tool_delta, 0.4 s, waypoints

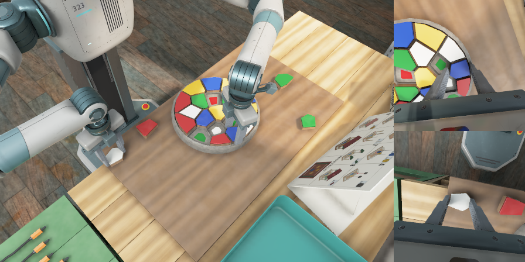R -261 840 443, 0 100 0, 67 0 74, 53. L 117 814 511, 0 100 1, 39 1 -92, 57. Base. Camera 879, 0 84 54, 100 0 0

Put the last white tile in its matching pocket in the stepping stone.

R491516459500500501490 L502500478499500500509 B500500500
